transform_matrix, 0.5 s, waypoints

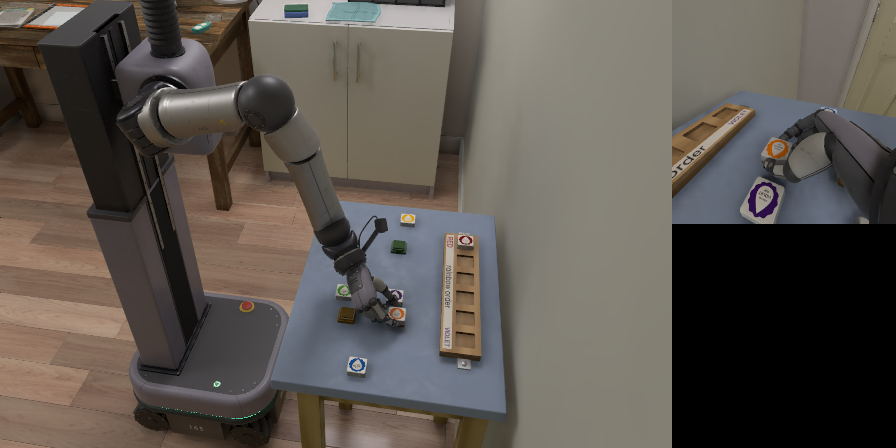R 559 -303 17, 75 0 -67, 0 -100 0, 16, tips 13 19 104, 12 60 105, 6 37 58, -8 34 52. Base. Camera 582 -1036 851, -14 75 -64, 98 17 -1
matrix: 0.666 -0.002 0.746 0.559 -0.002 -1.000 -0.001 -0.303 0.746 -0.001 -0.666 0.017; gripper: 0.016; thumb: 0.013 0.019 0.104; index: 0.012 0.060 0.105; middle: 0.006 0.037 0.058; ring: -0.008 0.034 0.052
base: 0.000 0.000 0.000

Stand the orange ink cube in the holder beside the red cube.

matrix: 0.666 -0.002 0.746 0.574 -0.002 -1.000 -0.001 -0.283 0.746 -0.001 -0.666 0.056; gripper: 0.003; thumb: 0.013 0.022 0.104; index: 0.013 0.057 0.105; middle: 0.006 0.037 0.054; ring: -0.008 0.035 0.049
